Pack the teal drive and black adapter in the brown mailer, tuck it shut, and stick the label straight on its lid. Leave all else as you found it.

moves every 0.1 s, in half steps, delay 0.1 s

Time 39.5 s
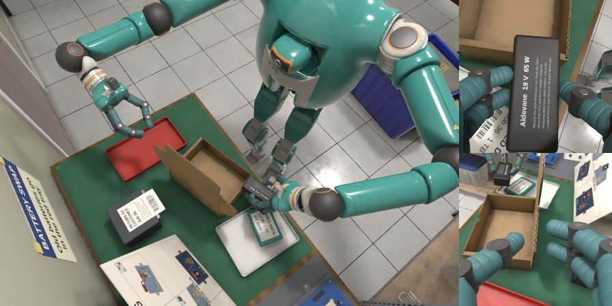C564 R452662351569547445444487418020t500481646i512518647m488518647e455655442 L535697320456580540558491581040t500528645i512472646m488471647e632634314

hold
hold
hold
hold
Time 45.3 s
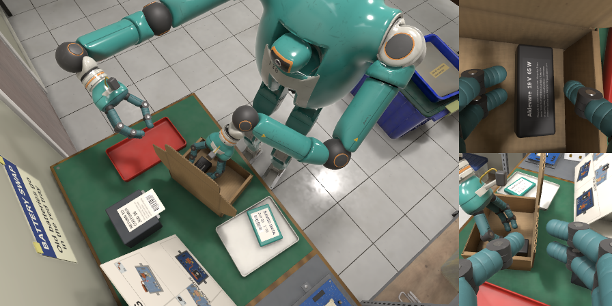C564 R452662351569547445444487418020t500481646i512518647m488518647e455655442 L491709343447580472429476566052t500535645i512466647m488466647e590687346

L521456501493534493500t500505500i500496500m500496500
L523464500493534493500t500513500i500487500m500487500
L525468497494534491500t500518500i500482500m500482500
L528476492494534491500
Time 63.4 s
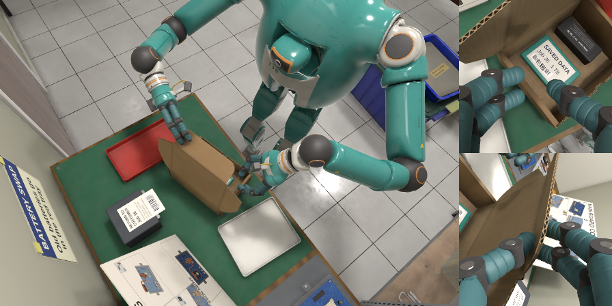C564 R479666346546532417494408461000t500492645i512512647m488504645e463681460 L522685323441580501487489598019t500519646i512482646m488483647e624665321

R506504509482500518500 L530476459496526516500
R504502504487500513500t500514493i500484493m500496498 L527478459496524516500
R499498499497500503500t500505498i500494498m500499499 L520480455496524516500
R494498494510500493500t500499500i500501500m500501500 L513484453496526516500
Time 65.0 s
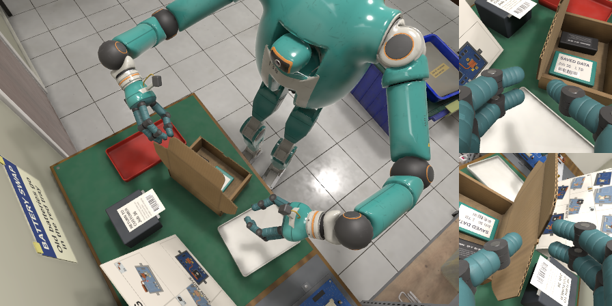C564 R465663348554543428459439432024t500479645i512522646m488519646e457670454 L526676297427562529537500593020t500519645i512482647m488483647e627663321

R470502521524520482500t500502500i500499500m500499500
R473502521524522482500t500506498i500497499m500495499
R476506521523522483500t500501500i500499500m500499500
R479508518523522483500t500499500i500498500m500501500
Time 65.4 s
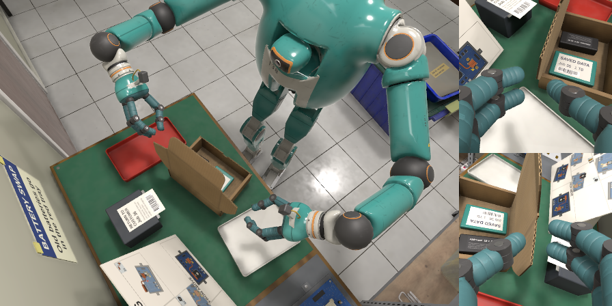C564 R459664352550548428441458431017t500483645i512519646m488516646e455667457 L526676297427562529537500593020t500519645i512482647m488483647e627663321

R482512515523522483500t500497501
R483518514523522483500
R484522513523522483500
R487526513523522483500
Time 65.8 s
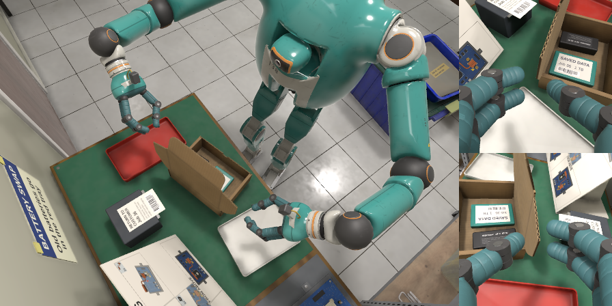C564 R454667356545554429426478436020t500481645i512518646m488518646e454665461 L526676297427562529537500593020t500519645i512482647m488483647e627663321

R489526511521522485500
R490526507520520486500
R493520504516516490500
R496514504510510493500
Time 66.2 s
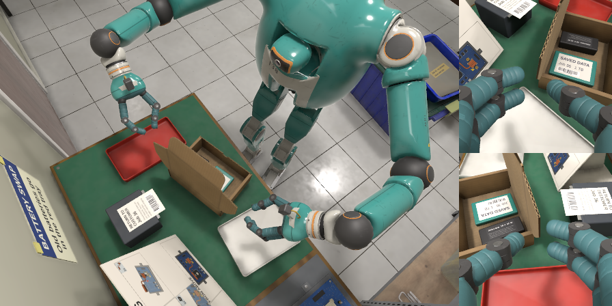C564 R452673358540560431415496447020t500481645i512518646m488518646e453664464 L526676297427562529537500593020t500519645i512482647m488483647e627663321

R497508503504506496500
R499502501501502499500
hold
hold
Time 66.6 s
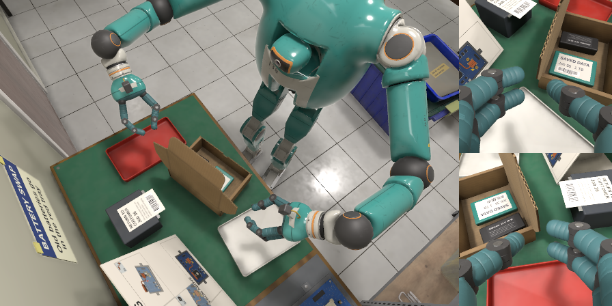C564 R451674358539561432413500450020t500481645i512518646m488518646e453664465 L526676297427562529537500593020t500519645i512482647m488483647e627663321

R511506480500496500500 L480506511
R521512459500494500500 L459514524500498500500
R527518451500494500500 L449522528
R530520456500496500500t500504500i500497500m500497500 L452524528t500496500i500504500m500505500
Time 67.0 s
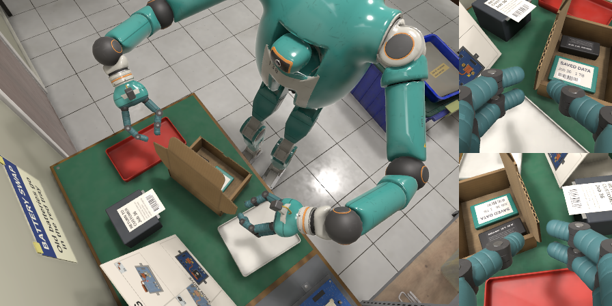C564 R454676353541561433415500447020t500481645i512518646m488518646e454665460 L521678301427562528536500593020t500519645i512482647m488483647e624664321

R528524466t500505500i500496500m500496500 L460526525t500495500i500505500
R526524475500498500500t500505500m500496500 L469526523t500495500i500505500m500506500
R516516487t500505500i500496500m500496500 L483516511t500495500i500505500m500506500
Rt500505500i500496500m500496500 L496508504t500495500i500505500m500506500
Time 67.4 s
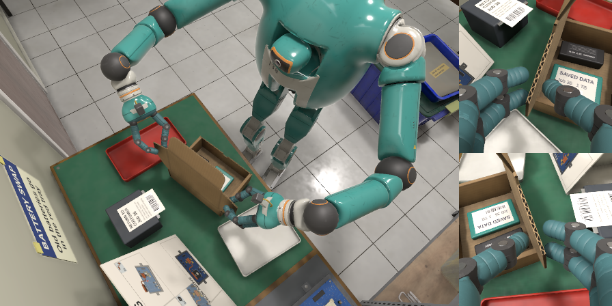C564 R460681346543562434416500446012t500486645i512515646m488515646e456667454 L513684306427562528536500593010t500514645i512486647m488488647e619668323

R500500500t500505500i500496500m500496500 Lt500495500i500505500m500506500
Rt500505500i500496500m500495500 Lt500495500i500506500m500501500
Rt500505500i500496500m500499500 L500500500t500501500i500506500
Rt500499500i500496501m500501500 Lt500496498i500502499m500506498
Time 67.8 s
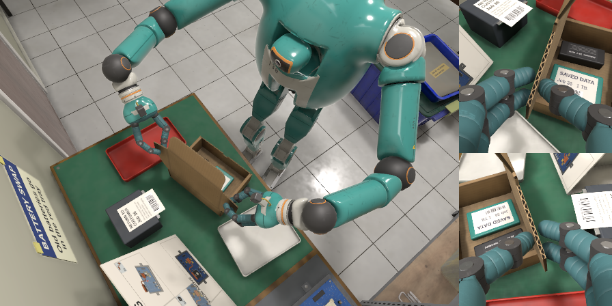C564 R460681346543562434416500446003t500491646i512510646m488512647e456668453 L513684306426562528536500593002t500510646i512492647m488490648e619668323

Ri500496500 Lt500490495i500505496m500512495
Rt500502499i500500499m500498499 Lt500484492i500509494m500516493
Rt500509497i500496498m500493498 Lt500483492i500510495m500516493
R500500500500502500500t500514494i500493496m500490496 L500500500500498500500t500485493i500508497m500514494
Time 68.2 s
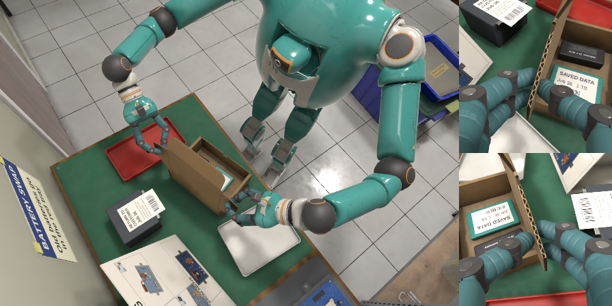C564 R460681346543562434416500446002t500491646i512508646m488513647e456668453 L513684306427562528536500593000t500509645i512495645m488492647e619668323

R503500503500508500500t500510496i500493497m500491497 L501500501500492500500t500488494i500506497m500512494
R506500506500516500500t500508496m500492497 L504500504501484501500t500490495i500506497m500511495
R507500507500524500500t500507497i500494498 L506500509500476500500i500505498
R511502509500530500500 L507500513501470499500t500491496i500504498
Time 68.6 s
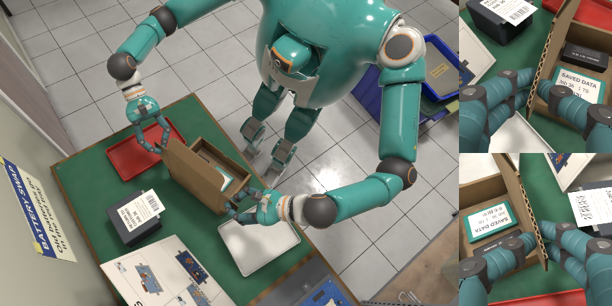C564 R461681346537562431412500453000t500493645i512507646m488512647e456668455 L513684306424561522528500596000t500509645i512495645m488491647e621669323

R513500510500532500500 L507502513501466499500
R513500510500534500500t500508496e498502533 L506502514501464501500t500492497i500503499m500511496
R514502509501536499500 L504502516500464500500m500511496
R516502507501536499500m500490496 L503502517501466499500i500502499
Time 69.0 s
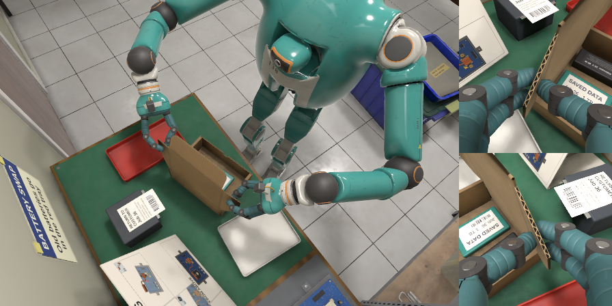C564 R463681348519562424403499476000t500494645i512507646m488513647e456670463 L514684309421562502503500600000t500509645i512495645m488490648e627671325

R517502506501534499500 L503502517501466499500t500493497
R518500504501534499500 L501504518503464500500
R520500503503536500500 L500504520501464499500
R521500501503536500500 L497504520503464497500e475520508
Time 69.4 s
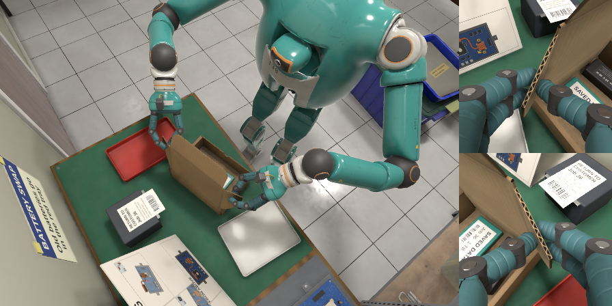C564 R465681350498562422400500502000t500494645i512507646m488514647e457673465 L515684311424562482477501597000t500508645i512494645m488489648e628675327

R521500499503534497500 L497504520503464497500m500514494e467518510
R523502497503534497500t500506497m500488495 L496504521503464497500
R523502497503536500500 L494504523501464499500
R525502497503536500500 L491506525501464499500
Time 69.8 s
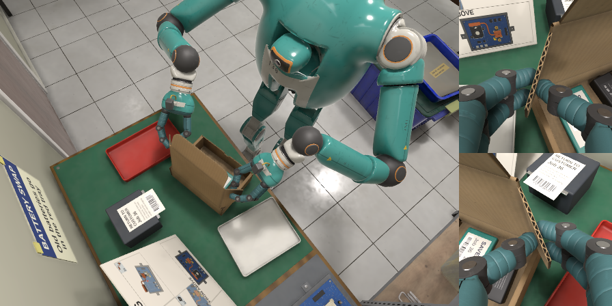C564 R468682350479564426404500528000t500494644i512507646m488513647e461677459 L515684315432564463452500588000t500508645i512494645m488490648e622679330

R528502494501536499500e526514444 L489506525501464499500
R530504493500534500500 L487508527501466499500
R534510497497530503500 L493514533499470501500
R538516504493524504500t500506498i500492497m500492497 L500522537496476504500m500510495e473524527
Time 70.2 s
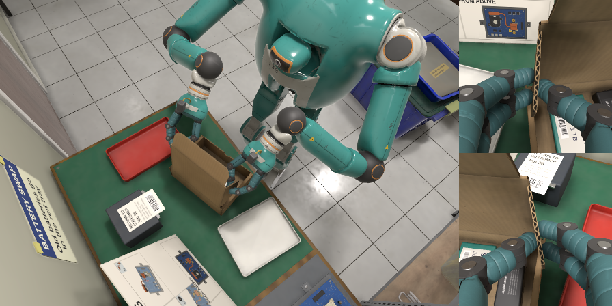C564 R473682350459563434415500552000t500494644i512509647m488511646e466681449 L513685319444563446431500573000t500508645i512492646m488492647e611684334

R535524516491512506500 L510530538493486507500e503526523
R531532523490502507500i500492497m500494498 L515538535491496508500i500507498m500509496
R524538524490498507500 L520544531490504507500
R518540524491494506500e505520548 L521546527491508506500
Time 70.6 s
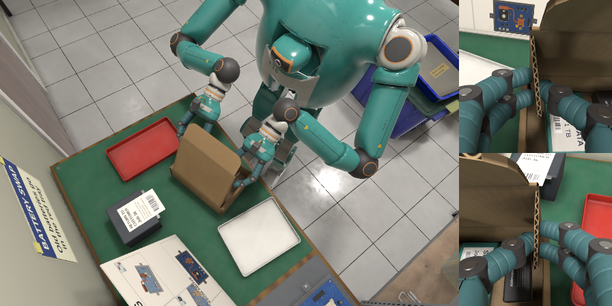C564 R479687354451555433419500559000t500494645i512510647m488510646e472687449 L516690326445555437425500566000t500508645i512491646m488493647e610689339

R515538521494492506500e500514548 L520544520496508504500
R511534517496494504500t500505498i500493498m500496498e501512541 L514538514497506503500
R507522510499496501500t500502499i500498499m500498499 L507526510497504500500
Rt500499500i500501500m500501500 L501514504
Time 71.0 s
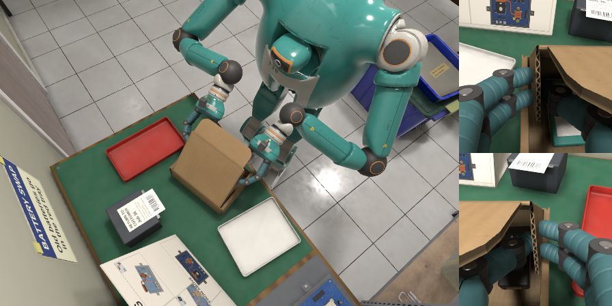C564 R482694359451550428417500557000t500494645i512509646m488510646e473691459 L520697330440549437427499568000t500508645i512491646m488493647e620694343

Rt500498500i500503500m500502500
Rt500497500i500503500m500503500
Rt500495500i500504500m500504500
Rt500486500i500512500m500512500
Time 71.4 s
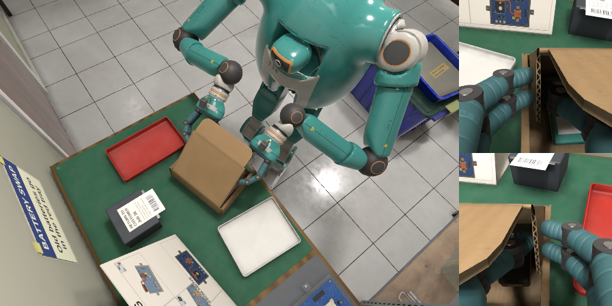C564 R482694359452550428417500556005t500491645i512513646m488513647e473691460 L521697330440549437427500569000t500508645i512491646m488493647e621694343

Rt500479500i500519500m500519500
Rt500479500i500518500m500517500
Ri500511500m500510500
hold
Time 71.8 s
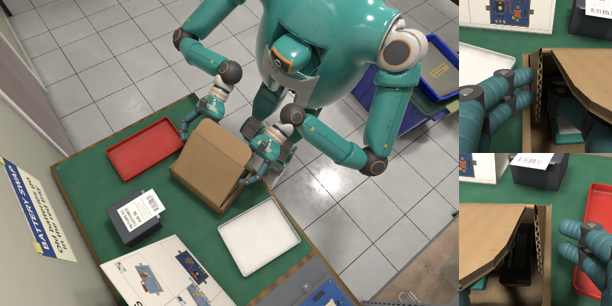C564 R482694359452550428417500556044t500470646i512531647m488531647e473691460 L521697330440549437427500569000t500508645i512492646m488493647e621694343

Ri500501500
hold
R501500501
R503500506
R508504517500496497500
R513510530500494494500e510514538
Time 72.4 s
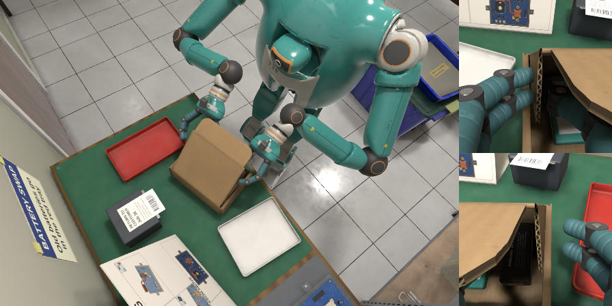C564 R483694359452550428417500556050t500466646i512533647m488532647e473692460 L521697330440549437427500569000t500508645i512492646m488493647e621694343

R517512540500492492500e520522551
R517514542501490490500e513514558
R500510537501484487500
R480504531503482483500
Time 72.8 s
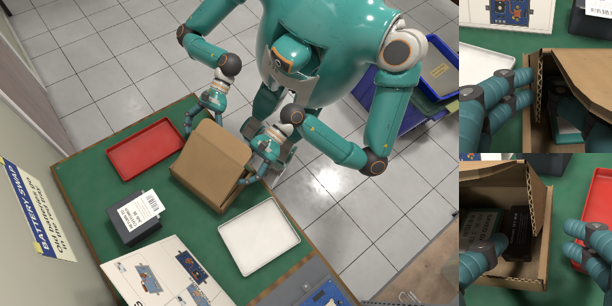C564 R486697367459553426414505551050t500466646i512533647m488532647e475695470 L521697330440549437427500569000t500508645i512492646m488493647e621694343

R467500527504478479500
R462496524504478479500
R460496522503478480500
R465496518501480482500
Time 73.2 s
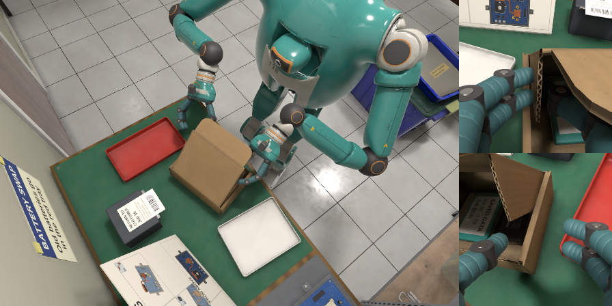C564 R481697373479559422409516537050t500466646i512533647m488533647e467685485 L521697330440549437428500569000t500508645i512492646m488493647e621694343

R474496514501486484500
R482496510501490490500e479454524
R489498506500494494500
hold
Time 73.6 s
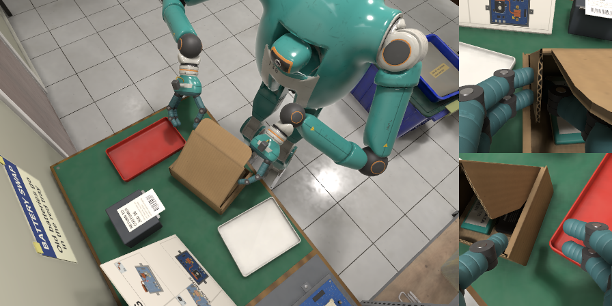C564 R475696376494562421407525527050t500466646i512533647m488533647e461673494 L521697330440549437428500569000t500508645i512492646m488493647e621694343

hold
hold
R489490486501496496500t500492500i500508500m500509500
R475478472501490490500t500484500i500517500m500517500
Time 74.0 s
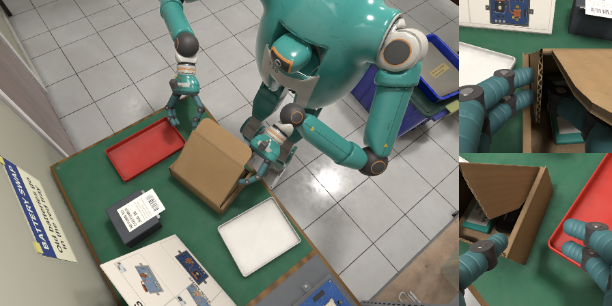C564 R475696376496562421407527526050t500466646i512533647m488533647e460671494 L521697330440549437428500569000t500508645i512492646m488493647e621694344

R456466456504484484500t500477500i500524500m500524500
R446456446504478482500t500482500
R446450435503476477500
R459456428503476477500
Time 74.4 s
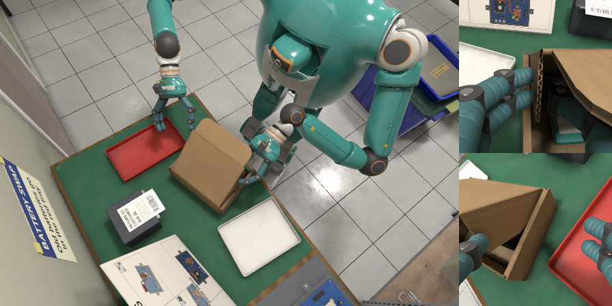C564 R467689368511563423408535516092t500445646i512554647m488554647e454662486 L521697330440549437427500569000t500508645i512492646m488493647e621694344

R500478424503480480500
R537502421501484484500
R558518422501486487500
R562522424501488487500
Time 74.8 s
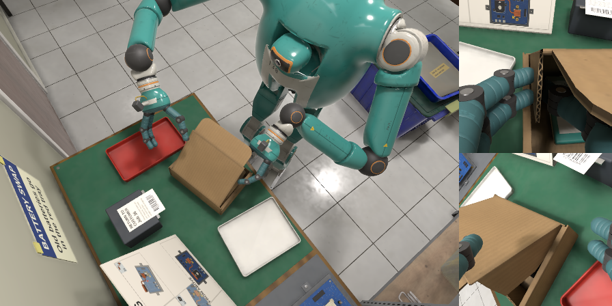C564 R466683351532561427413549503099t500441646i512558647m488558647e452662467 L521697330440549437427500569000t500508645i512492646m488493647e621694344

R561520425500488489500
R561520425501488490500
R558524431501490490500
R550528439501492490500
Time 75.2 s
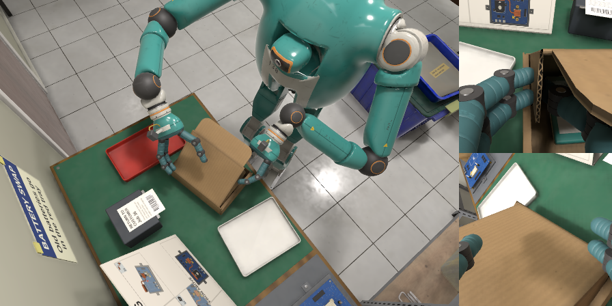C564 R480688335544558432418556495100t500441646i512558647m488558647e457667449 L521697330440549437427500569000t500508645i512492646m488493647e621694344

R528536463500494494500
R511542486 Lt500495498i500504499m500507497
R504540501 Lt500498499i500501500m500502499
R504526504 L499504501t500501500i500499500m500499500
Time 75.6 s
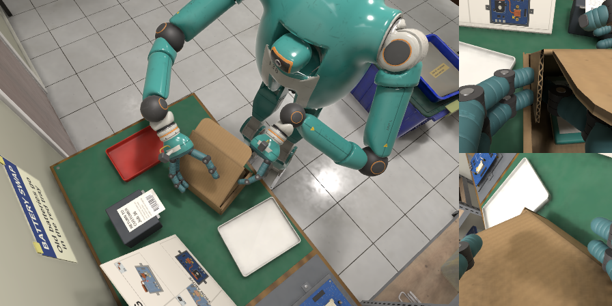C564 R487695326550557434421560492100t500441646i512558647m488558647e463671439 L521697330440549437428500569000t500508645i512492646m488493647e621694344

R503514503 L501504501t500502500i500498500m500498500
L504500504501502499500t500504500i500497500m500497500
L513492516504502496500t500505500i500496500m500497500
R500502503 L525482528506504494500t500512500i500488500m500487499e503498494
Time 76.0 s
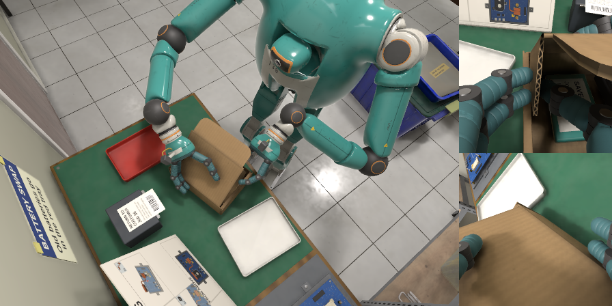C564 R488699327550557434420560491100t500441646i512558647m488558647e464673440 L521697330440550438428500569004t500510645i512489647m488489647e622694344

L532474538510506493500t500519500i500481500m500480499e501494493
L535466541513508490500t500525500i500475500m500475499e492492491
Rm500500499 L524452541518510487500t500523500i500478500m500478500e465486487
Rt500500499 L513444538523512483500i500485500e439480481
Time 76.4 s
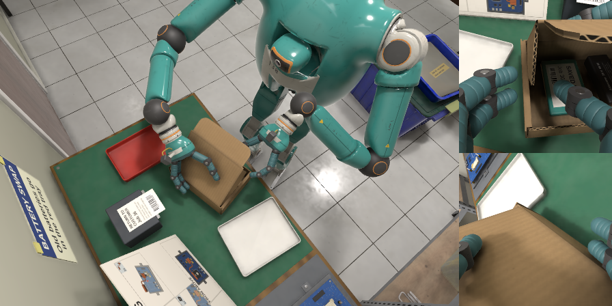C564 R488699327550557434420560491100t500441646i512558647m488558647e464673440 L527692338440557444431498572040t500529645i512472647m488472647e622693342

Rm500501499 L506436537526514480500e418470480
L501434538527516479500e421434452
L498436535527516479500e441388421
Rm500501500 L498434533527514479500e452372421
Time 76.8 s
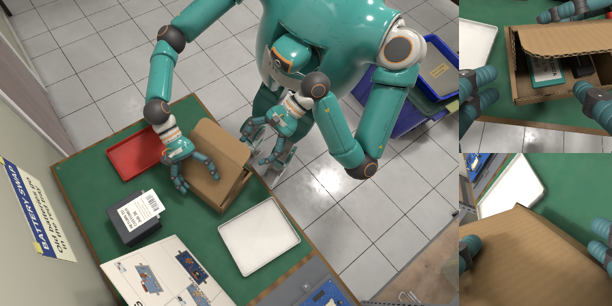C564 R488699327550557434420560492100t500441645i512558647m488558646e464673440 L529679347444573462438493579069t500544645i512458647m488458647e607685336

L487440532527514479500e448394450
L469448537528514480500e441416474
Rt500501501 L443458539528516480500e438416486
L424468537527516479500e441410491
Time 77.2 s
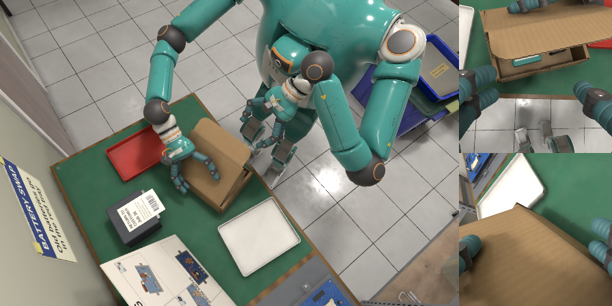C564 R488699327550557434420560492101t500441645i512558647m488558646e464673440 L526667354453586483446487583069t500544645i512457647m488458647e596662324

Rm500501501 L414474535526514480500e443406497
L415480531524512485500e448416504
L431488524518510490500e455446511
L453492515513506493500
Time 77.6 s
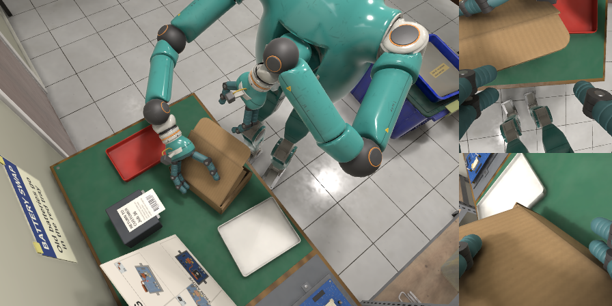C564 R488699327550557434421560492101t500441646i512558647m488559647e464673440 L509661362466594504452478585069t500544645i512457647m488458647e583643324

Rm500499500 L476496507507504496500
hold
L500502500
hold
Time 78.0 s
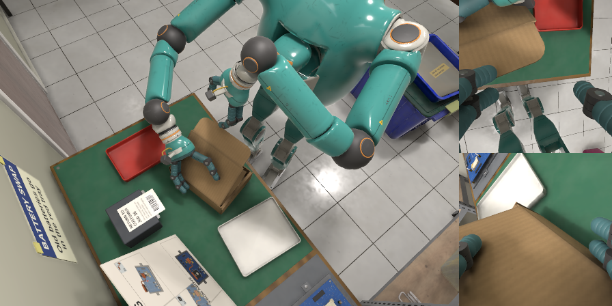C564 R488699327550557434420560492101t500440646i512558647m488559647e464673440 L503660365470595511454475585069t500544645i512457647m488458647e578639326

hold
L500500500
Rm500499499 L500510500
R503502500 L500526500
L500536500499498501500
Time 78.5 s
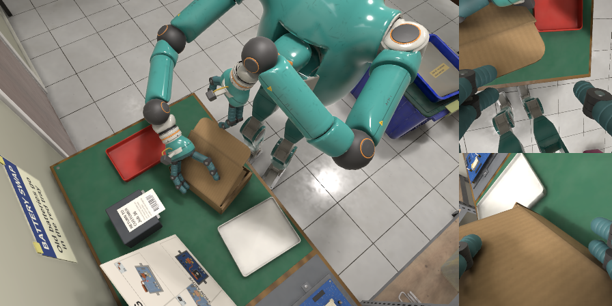C564 R488699327550557434420560492100t500441646i512558647m488558647e464673440 L503661365469594511454475585069t500544645i512457647m488458647e578640326

R503502500 L501536501
L506534506
L510534510499500501500
Rt500501500m500500501 L513536516
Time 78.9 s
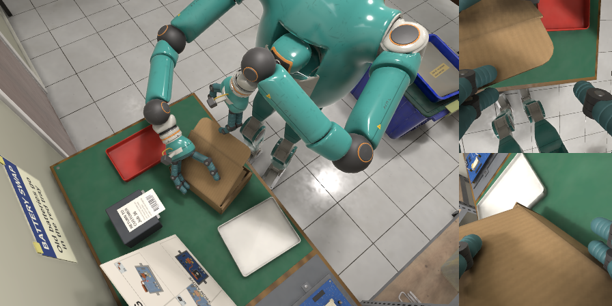C564 R488699327550557434421560492100t500441646i512558647m488558646e464673440 L503668365468594510453475585069t500544645i512457647m488458647e580645326

L515538518497500500500
L515538518494500503500
Rt500499500 L513536516491500508500
L508532511484500513500
